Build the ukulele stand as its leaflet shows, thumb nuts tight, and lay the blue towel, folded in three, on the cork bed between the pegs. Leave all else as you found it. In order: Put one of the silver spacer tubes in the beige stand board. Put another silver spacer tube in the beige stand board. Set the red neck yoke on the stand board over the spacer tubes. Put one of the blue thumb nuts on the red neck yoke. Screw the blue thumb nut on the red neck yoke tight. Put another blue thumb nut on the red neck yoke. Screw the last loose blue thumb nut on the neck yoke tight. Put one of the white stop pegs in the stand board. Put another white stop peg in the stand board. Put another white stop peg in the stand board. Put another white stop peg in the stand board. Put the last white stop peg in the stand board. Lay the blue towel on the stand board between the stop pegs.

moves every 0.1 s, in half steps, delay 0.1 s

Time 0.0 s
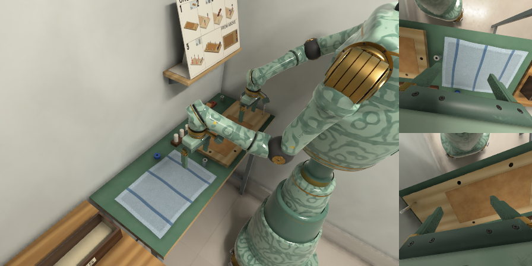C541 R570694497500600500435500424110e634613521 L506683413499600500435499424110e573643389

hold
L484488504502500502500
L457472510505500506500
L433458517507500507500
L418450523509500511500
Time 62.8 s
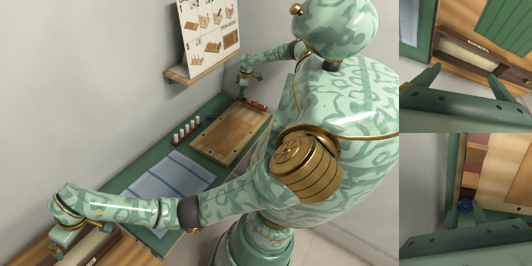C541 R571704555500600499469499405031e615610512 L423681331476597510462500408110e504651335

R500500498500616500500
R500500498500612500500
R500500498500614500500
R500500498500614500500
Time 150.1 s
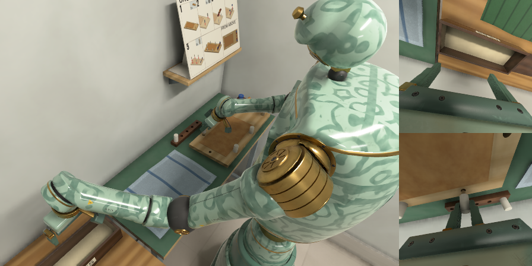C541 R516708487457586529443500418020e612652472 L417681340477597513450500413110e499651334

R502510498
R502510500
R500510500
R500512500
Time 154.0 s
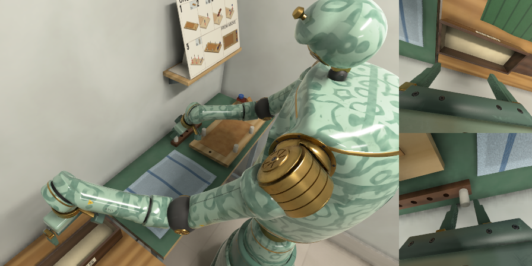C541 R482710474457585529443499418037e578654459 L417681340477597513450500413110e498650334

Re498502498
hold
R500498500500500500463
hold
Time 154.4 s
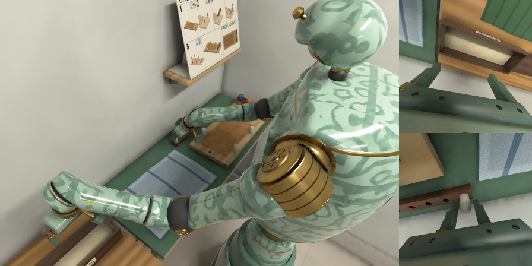C541 R482713474457585529443499418037e578655459 L417681340477597513450500413110e498651334

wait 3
R502500500
hold
hold
R502480498
R508462495
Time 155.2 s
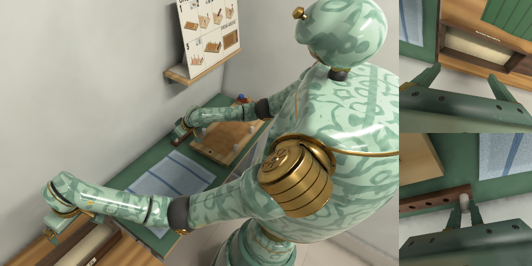C541 R482713474456585529443499418020e578655459 L417681340477597513450500413110e498651334

R525458487502500500500
R546462477502500502500
R567466471
R585474467e577518506
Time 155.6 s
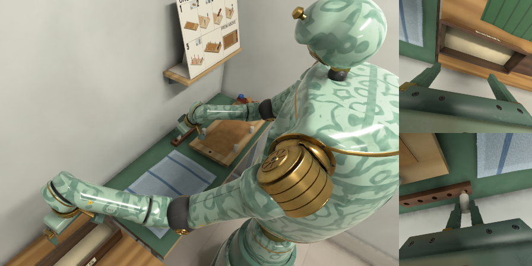C541 R487705471456585530443500418020e584656460 L417681340477597513450500413110e498651334

R595486464e585514505
R599496462e586512499
R597510462500502498500e586508495
R594520460e582504494
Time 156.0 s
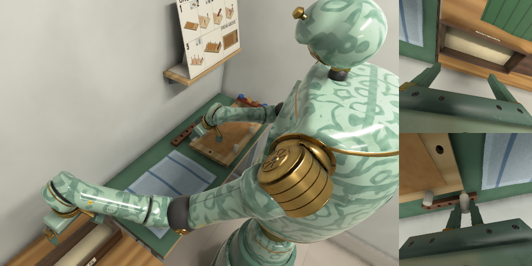C541 R506701464455584530443499418020e602660461 L417681340477597513450500413110e498650334

R577524468500500498500
R556522478
R529514489
hold
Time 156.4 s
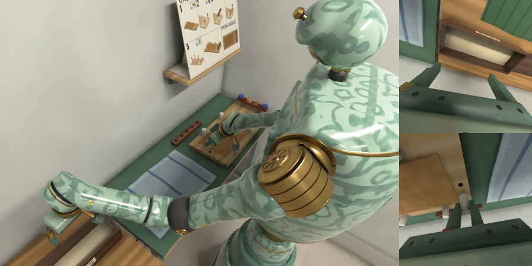C541 R522705457456585530443500418020e616660460 L417681340477597513450500413110e498651334

R502500500500500498500
R500500500
hold
hold
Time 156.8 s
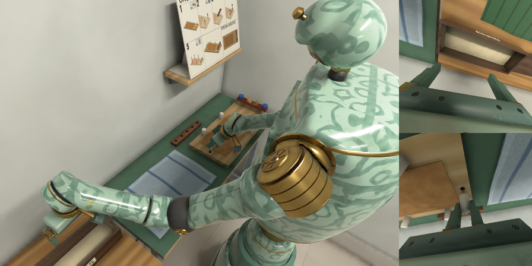C541 R523706457457585530443500418020e617660459 L417681340477597513450500413110e498651334

hold
R500502500
R500506502
R500510502498500500500
R502510502
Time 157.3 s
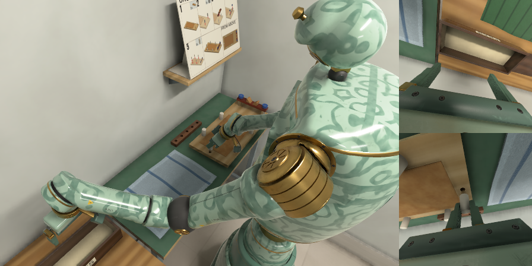C541 R523707457457585530442500418020e617660459 L417681340477597513450500413110e498651334

R502510500
R502512500
R500512500
R500510500
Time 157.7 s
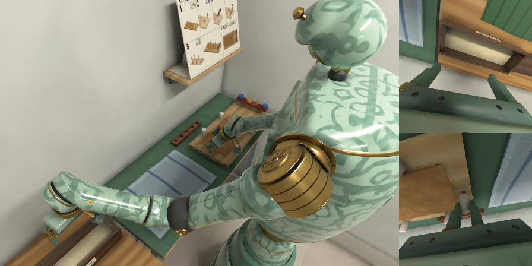C541 R523710457457585530443499418020e617660460 L417681340477597513450500413110e498651334

R500510500
R500512500
R500510500
R500506500
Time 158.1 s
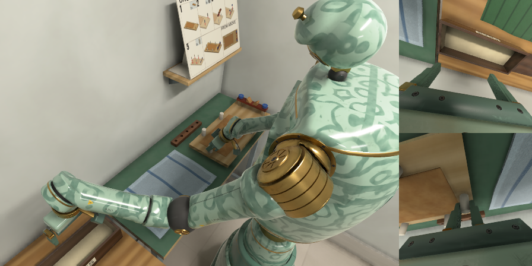C541 R523712457457585530443499418020e617660459 L417681340477597513450500413110e498651334

R500502500500500502514
R500502500
hold
hold
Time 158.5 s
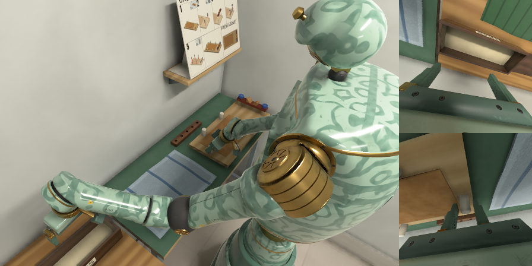C541 R523713457456585530443499418034e617660459 L417681340477597513450500413110e498651334

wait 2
R500474500500500498500 L520498522503500506500
R500444498 L541498548507500511500
R500424498e497496508 L555496567512500519500
R500420500500500502500 L560496574515500525500
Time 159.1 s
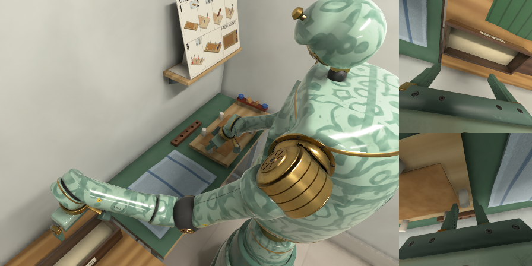C541 R523707457457585529443499418034e617660459 L421681345473595515450500413110e504654337

R500434502 L562496576515500529500
R500454500 L562496576517500528500
R500474500 L562496576517500526500e594536478
L562494574517500526500e584532455
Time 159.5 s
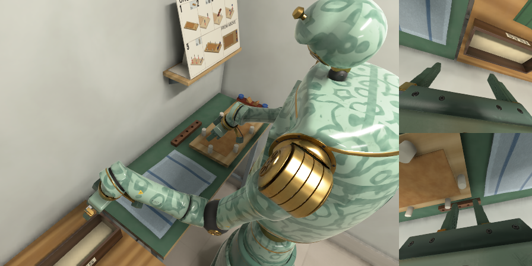C541 R523693457456585529443499418034e616660460 L434680361455586525451499413110e524663340

R500498500 L562494574517500528500e574526442
L564494576517500528500e564518437
L562496576515500527500e555512446
L562496574515500525500e555506466
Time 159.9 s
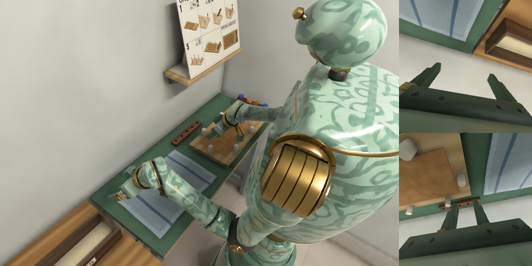C541 R523692457456585530443499418034e616660460 L446679375441573533451500413110e541668329

L550496557512500521500e542502478
L537496542509502513500
L518498522505502506500
hold
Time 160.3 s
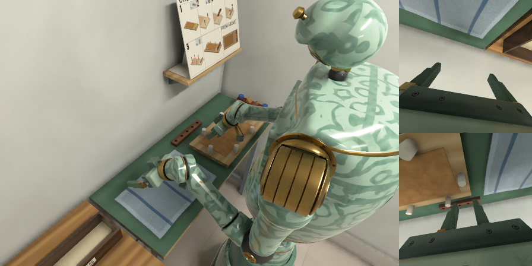C541 R523692457456585530443499418034e616660460 L459678390429558540451500413110e550669324

hold
hold
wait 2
L501494506502502502500
L500484520504506502500e484500498
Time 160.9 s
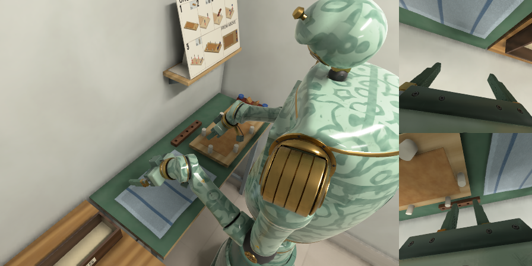C541 R523692457456585530443499418034e616660460 L459678391429558540451500413110e550669324

L502468542508510503500e468500499
L505454564514516503500e452500501
L512442579516522502500e436498501
L522432592518528502500e420492500
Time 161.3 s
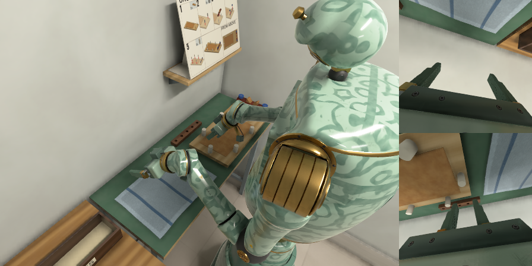C541 R523692457456585530443499418034e616660460 L460672400431553549445504417110e544669324

L532428597518534502500e407486497
L544430594514538501500e395476497
L555438587508540497500e385464496
L562454572502540496500e379452492
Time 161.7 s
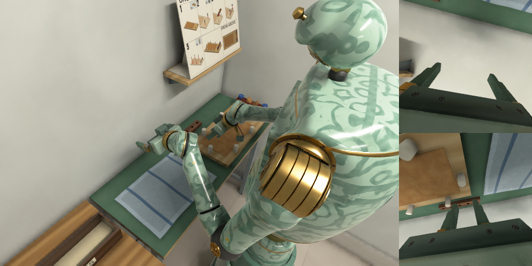C541 R523692457456585530443499418034e616660460 L466657420444546569427513433110e525666325

L560472552491538493500e376438489
L551494527483534490500e380424484
L536514502475528489500e383410478
L515530474467518487500e391400473
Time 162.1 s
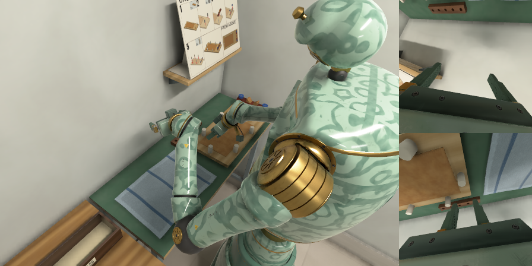C541 R523692457456585530443499418034e616660460 L478651431466552579413514453110e501654323

L490538447460508486500e402392468
L470542425458496486500e417386460
L452538404458486484500e433384455
L439530392460476484500e449388453
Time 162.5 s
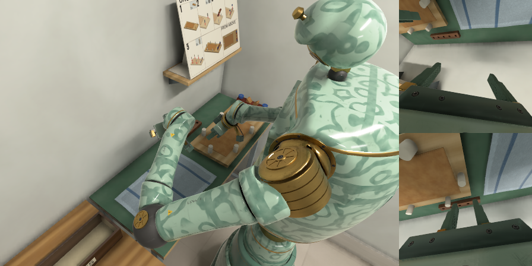C541 R523692457456585530443499418034e616660460 L477659422476573564411510455110e480632317

L434520386462470484500e463398454
L436510382466466485500e475404452
L442500383470462485500e485412453
L451494390476462486500e495428454
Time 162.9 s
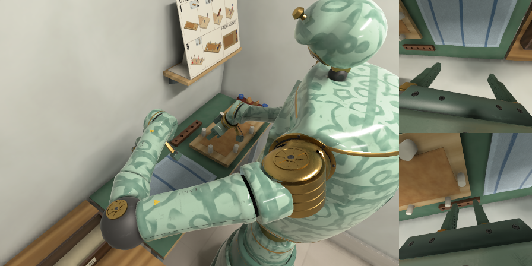C541 R523692457456585530443499418034e616660460 L464663399475589537423505436110e472611306

L460492406481466488500e500442462
L470490421485470489500e502450466
L478490438489474491500e504462476
L485492455493480495500e504474481
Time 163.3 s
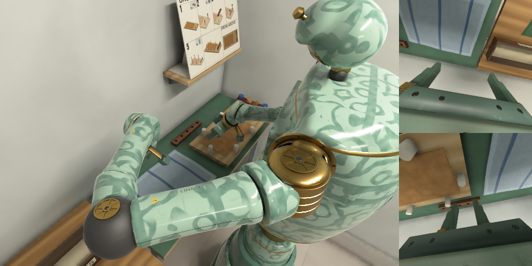C541 R523692457456585530443499418034e616660460 L455662378476595518443501418110e472598297

L493496473496488496500
L499498490
L500498498
hold
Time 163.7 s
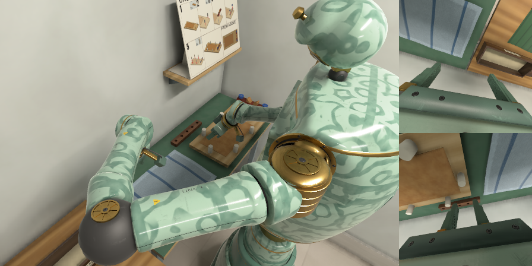C541 R523692457456585530443499418034e616660460 L453661372477597513451500413110e472594294

hold
hold
R498498498
R489498495498496500500e487496511
R479496488496490498500e475488527
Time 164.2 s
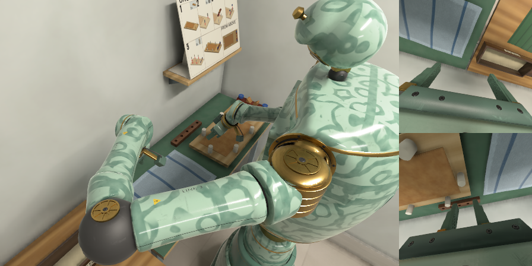C541 R523692457456585529443499418034e616660460 L453661372477597513451500413110e472594294

R471494487496486498500e466480540
R464492486494482497500e457470549
R465492490493480495500e450460557
R468490497493482491500e448450564
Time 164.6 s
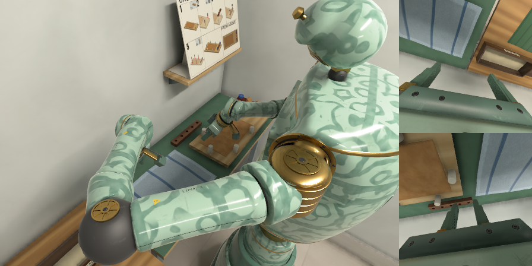C541 R516691454455587521453497412034e609656468 L453661372477597513451500413110e472594294

R473490509493486489500e446440566
R480488524495490486500e450428565
R490484537496494484500e458420563
R497480549496498482500e466418558
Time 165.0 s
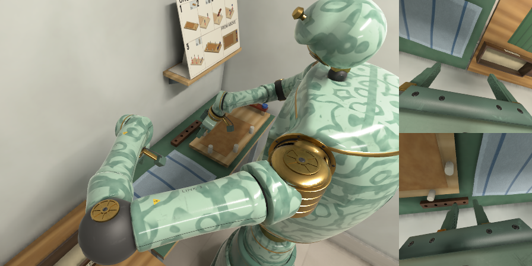C541 R511689457461591514461497408034e598644481 L453661372477597513451500413110e472594294

R502478556496504484500e475420549
R504476560497510486500e482424542
R508476556495512488500e489432533
R509476549495512490500e494442525
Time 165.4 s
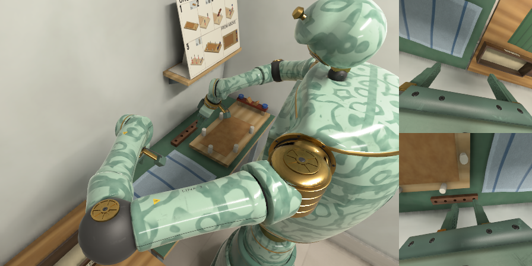C541 R511685467471595513458500409034e592627492 L453661372477597513451500413110e472594294

R508478539497510492500e498456516
R505484528500508496500e499472510
R503492514500504498500e499486506
hold
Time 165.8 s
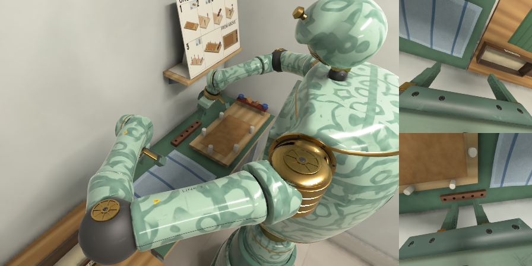C541 R512681476477596513451500413034e592617496 L453661372477597513451500413110e472594294

hold
hold
R491498469498512498500
R480496438494522497500
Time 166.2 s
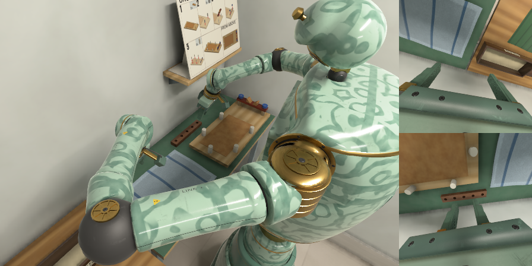C541 R512681476478597513450500413034e591616496 L453661372477597513451500413110e472594294

R472492418493530495500
R469488411493534495497
R466484407491536495500
R466484407491536495500
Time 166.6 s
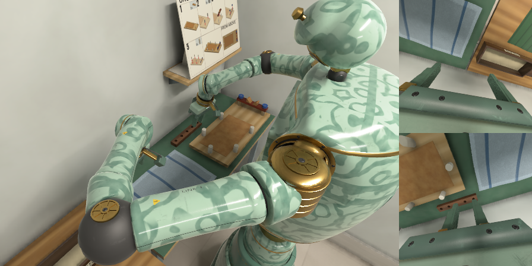C541 R506679458484598512432498427031e578618492 L453661372477597513451500413110e472594294

R466484407491534495500
R464482405491536495500
R467482409491536495500
R466482407491536495500
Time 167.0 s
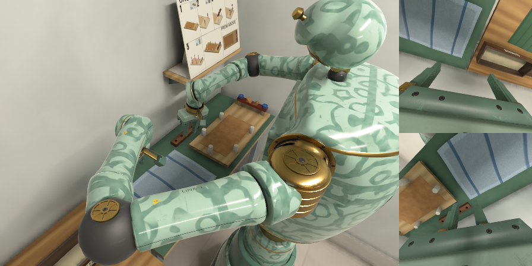C541 R498675439491599509415497448031e561617482 L453661372477597513451500413110e472594294

R466484407491534495500
R466484405491536495500
R466486407491536495500
R469486411492534497500
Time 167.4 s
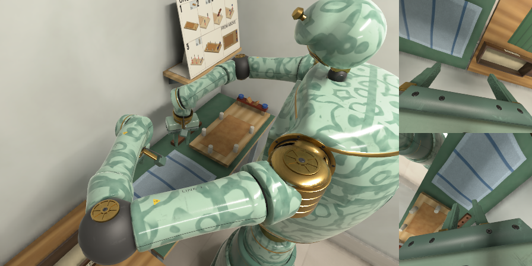C541 R491672418497600505404499472031e546613468 L453661372477597513451500413110e472594294

R474488426492526497500
R480492446494520499500
R489496471
hold
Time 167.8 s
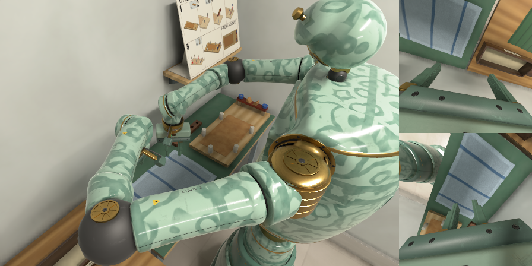C541 R486670404500600500400500490031e538611456 L453661372477597513451500413110e472594294

R502498500500500500500
hold
hold
B500500499
B498501492
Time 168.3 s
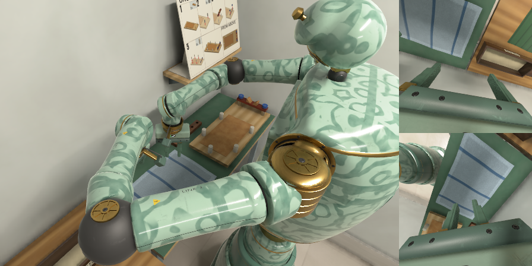C541 R486670404500600500400500490031e537611455 L453661372477597513451500413110e472594294

B494502479
B489504464
B485506450
B482507439
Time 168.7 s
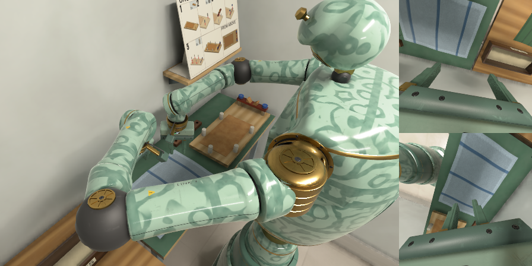C541 R491670409500600500400500498031e544611455 L456661379479597515444500417110e470594299

B480508432
R500500500 B479509428
B479509428
B480508430
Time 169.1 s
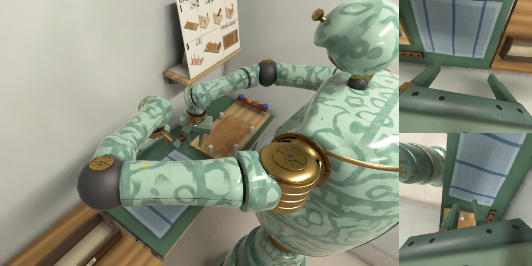C541 R505670418500600500401500516031e568611454 L465661395481597518430500428110e464594315

B482507437
B484506445
B488505458
B492503472
